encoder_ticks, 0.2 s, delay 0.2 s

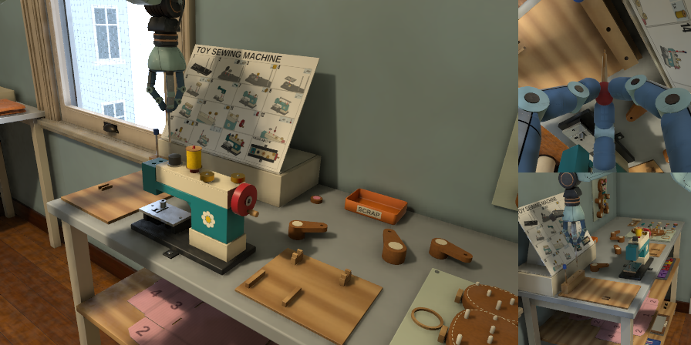R joints -8 41 59 -2 72 71, 615 82 203, 0 -1 -100, 45 -89 1, 10, tips 0 -13 146, 11 6 146, -12 6 146. Torso joints 271. Base. Camera -86 -706 435, 76 53 -37, 59 -81 5
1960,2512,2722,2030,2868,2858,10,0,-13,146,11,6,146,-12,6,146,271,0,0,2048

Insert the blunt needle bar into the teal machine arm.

2017,2354,2936,2040,2816,2874,0,0,-4,141,-2,-1,138,1,-1,138,271,0,0,2048
